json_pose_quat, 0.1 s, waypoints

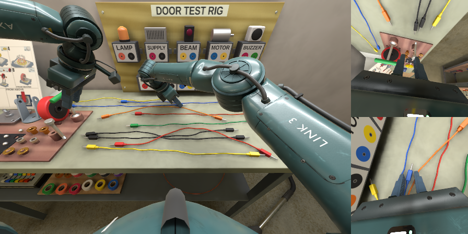R 596 -15 18, 26 -52 -82, -89 -45 0, 25. L 415 308 145, -1 57 -82, -100 0 1, 24. Base. Head 0 40. Camera 114 0 335, 77 0 -64, 0 -100 0
{"right": {"position": [0.596, -0.015, 0.018], "rotation": [0.159, 0.811, -0.501, 0.258], "gripper": 0.025}, "left": {"position": [0.415, 0.308, 0.145], "rotation": [0.209, -0.674, 0.676, 0.213], "gripper": 0.024}, "base": [0.000, 0.000, 0.000], "head": [-0.001, 0.698]}

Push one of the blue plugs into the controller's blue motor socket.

{"right": {"position": [0.596, -0.012, 0.017], "rotation": [0.158, 0.813, -0.499, 0.256], "gripper": 0.000}, "left": {"position": [0.415, 0.309, 0.144], "rotation": [0.208, -0.672, 0.679, 0.212]}, "head": [-0.003, 0.697]}
